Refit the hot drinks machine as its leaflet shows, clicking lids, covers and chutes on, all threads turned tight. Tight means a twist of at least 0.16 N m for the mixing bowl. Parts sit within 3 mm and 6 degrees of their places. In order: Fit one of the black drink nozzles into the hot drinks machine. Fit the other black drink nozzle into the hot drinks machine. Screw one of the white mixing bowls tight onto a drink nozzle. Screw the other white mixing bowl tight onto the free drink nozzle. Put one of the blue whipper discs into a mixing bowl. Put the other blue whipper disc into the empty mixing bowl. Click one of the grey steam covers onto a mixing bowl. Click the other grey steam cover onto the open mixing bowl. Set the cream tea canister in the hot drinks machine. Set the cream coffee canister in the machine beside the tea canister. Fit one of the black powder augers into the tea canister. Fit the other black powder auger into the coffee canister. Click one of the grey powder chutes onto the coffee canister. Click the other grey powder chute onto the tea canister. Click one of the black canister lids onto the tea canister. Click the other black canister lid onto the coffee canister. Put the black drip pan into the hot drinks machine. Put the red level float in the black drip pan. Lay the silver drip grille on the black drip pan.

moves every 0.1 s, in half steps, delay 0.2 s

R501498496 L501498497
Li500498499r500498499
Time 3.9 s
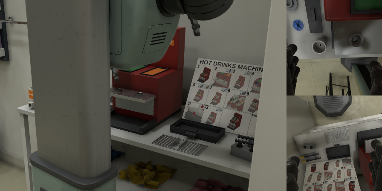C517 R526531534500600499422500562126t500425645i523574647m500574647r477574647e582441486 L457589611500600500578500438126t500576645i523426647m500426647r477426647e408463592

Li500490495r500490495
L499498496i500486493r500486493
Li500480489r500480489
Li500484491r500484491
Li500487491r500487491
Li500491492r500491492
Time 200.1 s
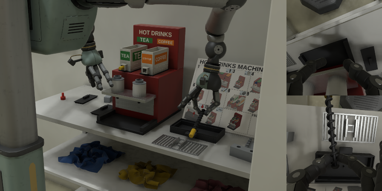C517 R554609556481597486415491552009t500486644i523586642m500513646r477586642e559501503 L456593588518598502453506588025t500524644i523399629m500481645r477398629e402493639

R449478509494564512500 L589478415507528490500t500502501m500493502e612488446
R449476509491564514500 L588478414507530490500t500501501e609484435
R448478507489564516500 L587478417508530491500m500496501
R449478509490560513500 L581482421508526491500
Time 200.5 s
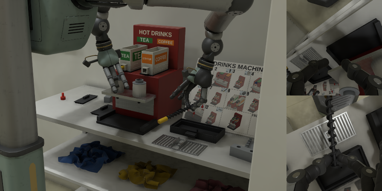C517 R544605558470595493446489583009t500486644i523586642m500513646r477586642e560503497 L475589572524597503471504596023t500522644i523397629m500482646r477397629e422492630

R456482505490552513500 L558498444506518491500
R468486504493538510500 L528516471502510493500
R478492504496522505500 L510516490500506497500
hold
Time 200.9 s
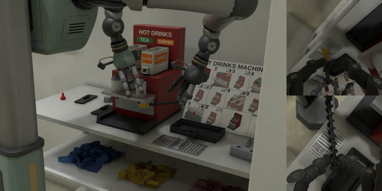C517 R535601559460592501486493599009t500486644i523586642m500513646r477586642e561506491 L491588557530595504488500599027t500523645i523397629m500479646r477397629e440490617

hold
hold
hold
hold
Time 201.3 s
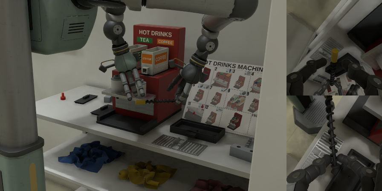C517 R533601560459591502492494599009t500486644i523586642m500513646r477586642e561506489 L491589557531595503490500599027t500523645i523397629m500479646r477397629e441492616

L494498499
R496498501
hold
hold
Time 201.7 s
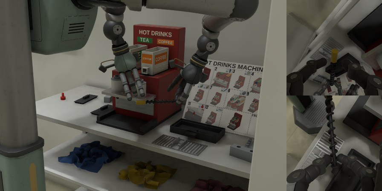C517 R533601559459591502492494599009t500486644i523586642m500513646r477586642e561506489 L491589556531595503490500599027t500523645i523397629m500479646r477397629e441492616

hold
L502518499498498501500
L507536500500498503500
L510542500
L510536500500500503500
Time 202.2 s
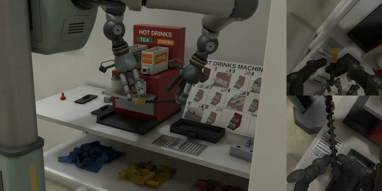C517 R533601560459591502491494599009t500486644i523586642m500513646r477586642e561506489 L491591557530595503489500599027t500523645i523397629m500479646r477397629e441493616

L504522499
L500506500
hold
Lt500498500m500501500
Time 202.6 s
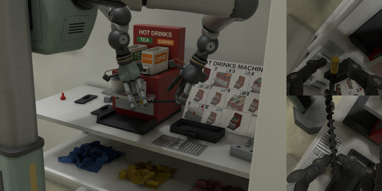C517 R533601560459591502491494599009t500486644i523586642m500513646r477586642e561506489 L494599557528596503489500599027t500523645i523397629m500479646r477397629e443499614

Lt500495500m500504500
hold
Lt500495500m500504500
Lt500495500m500505500
Lt500495500
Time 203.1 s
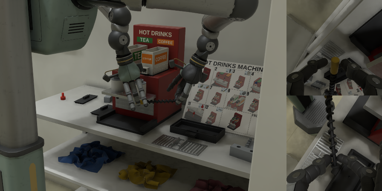C517 R533601560459591502491494599009t500486644i523586642m500513646r477586642e561506489 L494599557528596503489500599020t500519645i523397629m500482646r477397629e443499614

Lt500495500m500505500
Lt500499500m500505500
Lt500488495i500502502m500519492r500502501
Lt500476487i500505504m500536478r500505504
Lt500466478i500506505m500546464r500506505
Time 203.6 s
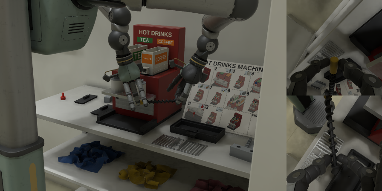C517 R533601560459591502491494599009t500486644i523586642m500513646r477586642e561506489 L494599557528596503489500599011t500516645i523398629m500487647r477398629e443499614

Lt500467479i500506505m500544465r500506505
Lt500467479i500506505m500545465r500506505
Lt500468480i500506505r500506505
Li500507505r500507505
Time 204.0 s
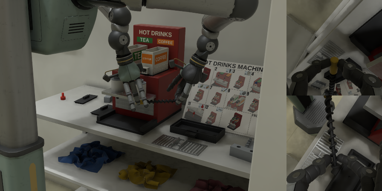C517 R533601560459591502491494599009t500486644i523586642m500513646r477586642e561506490 L494599557528596503489500599008t500514644i523403634m500488646r477404634e443499614

hold
hold
Rt500516493m500475487 Li500503502r500504502
R496498498500502500500t500501500m500499500 Li500503502r500504502
Rt500499500m500501500 Lr500505503
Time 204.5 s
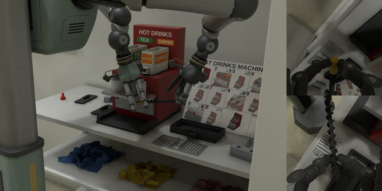C517 R533601560459591502491494599009t500486644i523586642m500513646r477586642e561506490 L494599557528596503489500599008t500514644i523411640m500488646r477411640e443499614

Lr500505503
R497498500t500499499
Rm500500499 L497498500
Rt500495500i500501499m500504500r500501499
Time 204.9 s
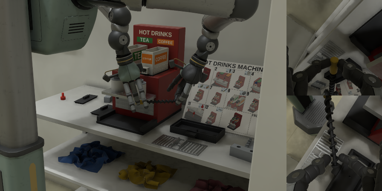C517 R533601559459591503492494599014t500484645i523586642m500516647r477586642e561506489 L494599557528596503489500599008t500513644i523414642m500488646r477417643e443499614

Rt500492500i500509494m500507500r500509494
Rm500507500
Rt500495500i500510493m500504500r500510493
Ri500506495r500506495
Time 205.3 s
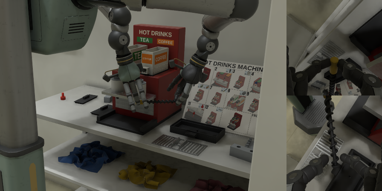C517 R533601560459591503492494599022t500480644i523590639m500520646r477590639e561506489 L494599557528596503489500599008t500513644i523414642m500488646r477418644e443499614

Ri500505496r500505496
Ri500504497r500504497
hold
Ri500504497r500504497
Ri500504496r500504496
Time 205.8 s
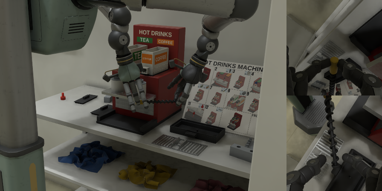C517 R533601559459591503492494599028t500476644i523597634m500522646r477597634e561506489 L494599557528596503489500599008t500513644i523414642m500488646r477418644e443499614

Ri500504496r500504496
R496498501
hold
hold
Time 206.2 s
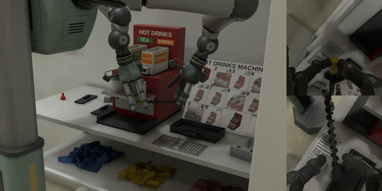C517 R533601559459591503492494599028t500476644i523601631m500522646r477601631e561506489 L494599557528596503489500599008t500513644i523414642m500488646r477418644e443499614

hold
R507470500e502482503
R520450500
R545468503
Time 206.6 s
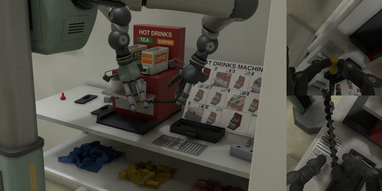C517 R533600560459591502492494599028t500476644i523602629m500522646r477602629e561506489 L494599557528596503489500599008t500513644i523414642m500488646r477418644e443499614

R567506502 L494496499500496500500
R582534503 L485480504498482501500
R587546502 L472462506498464504500e505474496
R571540501 L462448509498450504500e509444488
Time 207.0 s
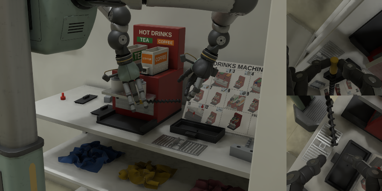C517 R545597560459591503492493599028t500476644i523602629m500522646r477603629e561503490 L493598557528596504486500599008t500513644i523414642m500488646r477418644e443499614

R548526501 L458440507500444503500e513414478
R524512499 L453436508500440503500e512390463
R504502499 L452438509500438503500e503396465
L453438511501438502500e496406465
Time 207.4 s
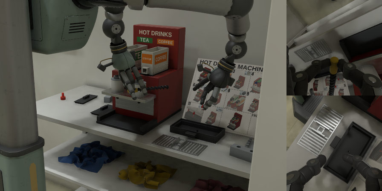C517 R559605561458591502492494600028t500476644i523602629m500522646r477603629e560506498 L486587559523597512450501587008t500513644i523414642m500488646r477418644e445487612

L458444511503442500500e493416465
L477466520502460499500e488438477
L496488525500480500500e488472497
L503498518500492500500
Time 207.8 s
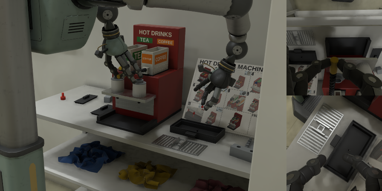C517 R559605561459591502492494599028t500476644i523602629m500522646r477603629e560506499 L477574562515596521418500558008t500513644i523414642m500488646r477418644e445465603

hold
hold
L496498498
hold
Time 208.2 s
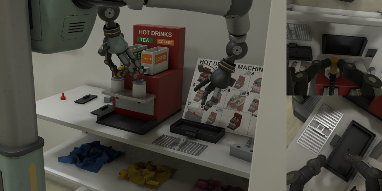C517 R559605561459591502492494600028t500476644i523602629m500522646r477603629e560506499 L477574565514597522415500553008t500513644i523414642m500488646r477418644e443462603

hold
R497498500 L498510504502500499500
L500520507503502498500
L500524507505502496500
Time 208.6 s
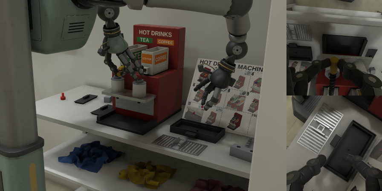C517 R559605561459591503492494600028t500476644i523602629m500522646r477603629e560506499 L477574565514596522415500553008t500513644i523414642m500488646r477418644e443461603

L499520506
L498512504
L497502500502502499500
hold
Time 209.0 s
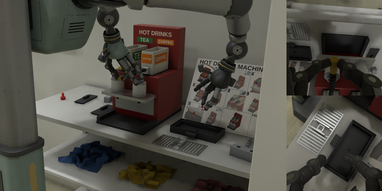C517 R559605561459591502492494599028t500476644i523602629m500522646r477603629e560506499 L478579566516596524416500554008t500513644i523414642m500488646r477418644e445465602

L497498500
hold
L500500503
L500500507
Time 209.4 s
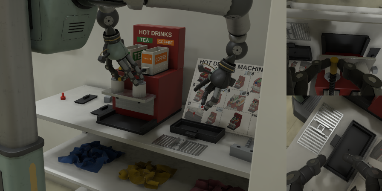C517 R559605561459591502492494599028t500476644i523602629m500522646r477603629e560506499 L478579566516595525416500554008t500513644i523414642m500488646r477418644e446465602

L502500509
L502502509
L502502509
L503500508
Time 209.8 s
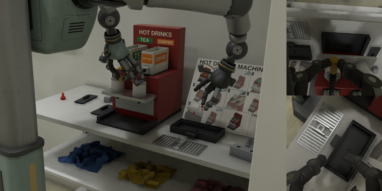C517 R559605561459591502492494600028t500476644i523602629m500522646r477603629e560506499 L479580568516595525416500554008t500513644i523414642m500488646r477418644e445465603

L503498508
L502498506500498500500
Lt500468481m500546464
L497498502500500500500
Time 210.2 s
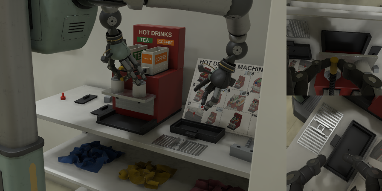C517 R559605561459591502492494599028t500476644i523602629m500522646r477603629e560506499 L480580570516595525416500554008t500513644i523414642m500488646r477418644e444466604

hold
L497498500
L500498503t500470483m500544467
L511498522499500498500t500475487m500538475
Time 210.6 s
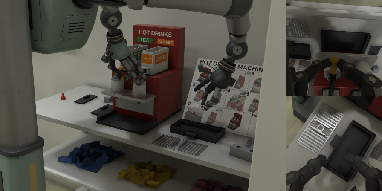C517 R559605561459591502492494600028t500476644i523602629m500522646r477603629e560506499 L480580570516596525416500554008t500514644i523414642m500488646r477418644e444466604

L527498545498500497500t500479490m500532480
L535500563496500491500t500482492m500529483e463502543
L539500571493500488500t500484493m500526486e453504551
L540498573492500486500t500485494m500524487e451510552
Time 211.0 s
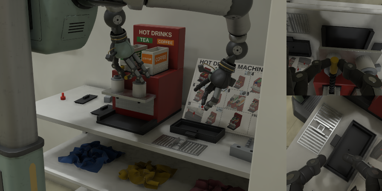C517 R559605561459591503492494599028t500476644i523602629m500522646r477603629e560506499 L485580577517596524416502554008t500514644i523414642m500488646r477418644e441466608

L540498570493500488500t500485494m500523488e455510547
L533498557496500491500t500486494m500521489
L527498545t500486495m500521490
L525498539499500498500t500487495m500520490
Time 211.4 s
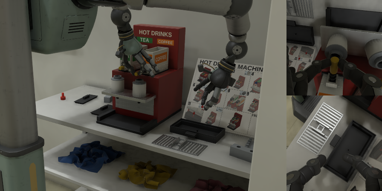C517 R559605561459591502492494600028t500476644i523602629m500522646r477603629e560506498 L494580593526595519416512553009t500515645i523414642m500488646r477418644e431467618

L521498534
L508498521m500519491
L500498507
hold
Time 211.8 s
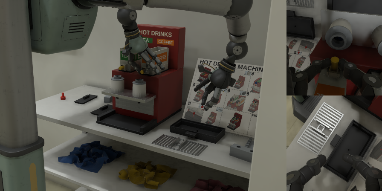C517 R560605561459591502492494600028t500476644i523602629m500522646r477603629e560506498 L499580601527595518417514553009t500515645i523414642m500488646r477418644e428469622

hold
L496498498
L495498496t500490496m500514494
Lt500497499m500505498
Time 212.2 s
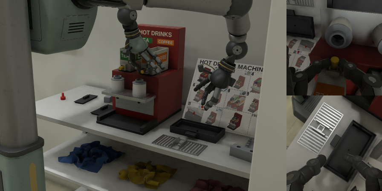C517 R559605561459591502492494599028t500476644i523602629m500522646r477603629e560506499 L499580601527595518417514553009t500515645i523414642m500488646r477418644e428469622

Lt500501500m500499500
hold
Lt500501500
Lt500501500m500500499
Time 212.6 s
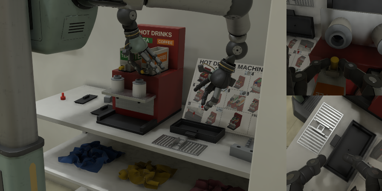C517 R559605561459591502492494600028t500476644i523602629m500522646r477603629e560506498 L499580601527595518417514553012t500516645i523414642m500486646r477418644e428469622

Lt500503500m500498500
Lt500506500i500495496m500494500r500493496
Li500492494r500488493
Lt500503499i500491493r500485490
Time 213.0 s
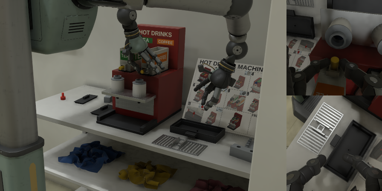C517 R559605561459591502492494600028t500476644i523602629m500522646r477603629e560506498 L499580601527595518417514553017t500519645i523413641m500484646r477418644e428469622

Li500488491r500487490
Li500490493r500491493
Lr500493494
Li500497497
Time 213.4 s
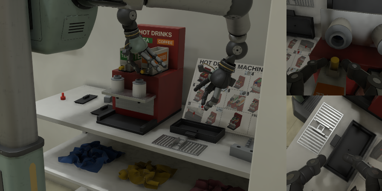C517 R559605561459591502492494599028t500476644i523602629m500522646r477603629e560506498 L499580601527595518417514553024t500522645i523401632m500480646r477405635e428469622

hold
Li500497498r500496496
Li500498498
Li500496496
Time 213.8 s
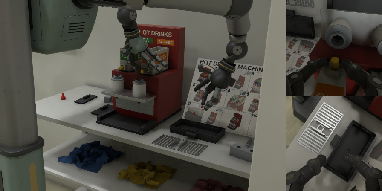C517 R559605561459591502492494600028t500476644i523602629m500522646r477603629e560506498 L499580601527595518417514553024t500522644i523401632m500480646r477401633e428469622

Li500498498r500498498
hold
hold
Lr500495495
hold
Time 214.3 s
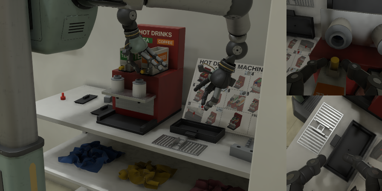C517 R559605561459591502492494600028t500476644i523602629m500522646r477603629e560506498 L499580601527595518417514553024t500522644i523397629m500480646r477403634e428469622

hold
L479484476
L458464454t500503500m500497500e491472494
L437440450500496500500t500506500m500494500e478450491
L420424457500494500500t500509500m500491500e461438495
L408420481500492500500m500493500e436438505
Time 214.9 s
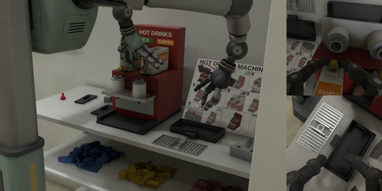C517 R560605561459591502492494600028t500476644i523602629m500522646r477603629e560506498 L493575594527595518416514553026t500523644i523397629m500479646r477402633e427466621

L406426511500492500500e415448517
L415452557498492501500e394474532
L427476595498492501500
L436492614500492503500
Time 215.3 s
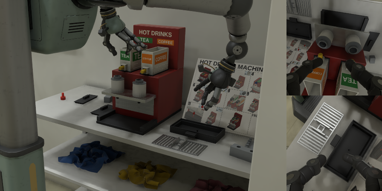C517 R559605560459591503492494599028t500476644i523602629m500522646r477603629e560506499 L472558595526594520413514548042t500531644i523397629m500471646r477402633e407451624

L441498617501492502500
L444500618500492500500e389528526
L443500613500494500500e396526516
L442498616503494500500
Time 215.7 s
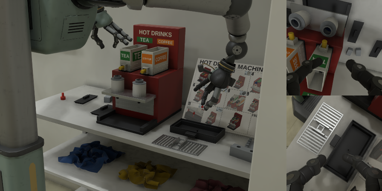C517 R559605561459591502492494600028t500476644i523602629m500522646r477603629e560506499 L459557621525595520411514543042t500531644i523397629m500471646r477402633e380457632

L444498618503492500500e411552512
L444500618502492499500
L445506617500492500500
L456526611501492502500e466548508
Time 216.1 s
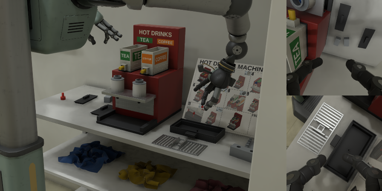C517 R559605561459591502492494600028t500476644i523602629m500522646r477603629e560506498 L449557643524595522409514539042t500531644i523397629m500471646r477402633e364463634

L470554600503492500500
L496584571503492500500
L520606543503492500500
L535620526502492499500e560570527
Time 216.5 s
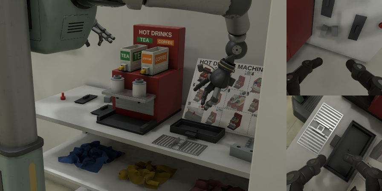C517 R559605561459591502492494600028t500476644i523602629m500522646r477603629e560506499 L440569668522595523406514533042t500531644i523397629m500471646r477402633e356476636

L539622515502492499500e565574523
L538622511502494499500e570566517
L541620511503494498500e577566512
L541620511503494498500e576572505
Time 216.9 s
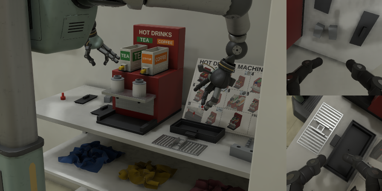C517 R559605561459591502492494600028t500476644i523602629m500522646r477603629e560506499 L447592673520595525405513528042t500531644i523397629m500471646r477402633e365487640

L538616511500494497500e577574499
L527594510500496497500e564560495
L518568507e545550493
L510534503
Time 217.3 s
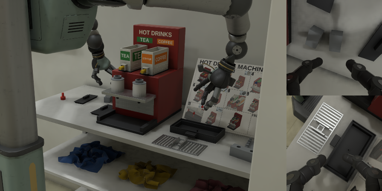C517 R559605561459591502492494600028t500476644i523602629m500522646r477603629e560506498 L454618677519595526404513523042t500531644i523397629m500471646r477402633e381502641

L503512498
hold
hold
hold
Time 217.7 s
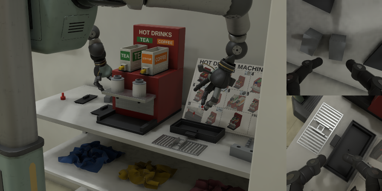C517 R559605561459591502492494599028t500476644i523602629m500522646r477603629e560506498 L456625678520594526404514523042t500531644i523397629m500471646r477402633e386508641

hold
hold
L502498499
hold
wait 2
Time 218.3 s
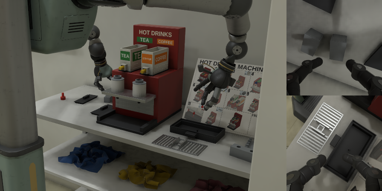C517 R559605561459591502492494600028t500476644i523602629m500522646r477603629e560506498 L456625678520594526404514523042t500531644i523397629m500471646r477402633e386508641

L499516506
L500536513501498502500t500499500m500501500
L501544514t500496500m500505500
L501538512t500492500m500508500e514544489
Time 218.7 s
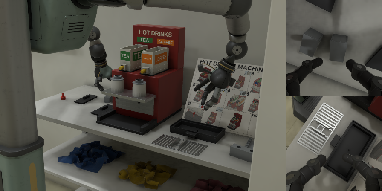C517 R559605561459591502492494600028t500476644i523602629m500522646r477603629e560506498 L456629680519594527404513523042t500531644i523397629m500471646r477402633e388511640

L499522506t500489500m500511500
L496506501t500489500m500510500
Lt500492498i500502502m500514495r500496497
Lt500479491i500506505m500535482r500499499
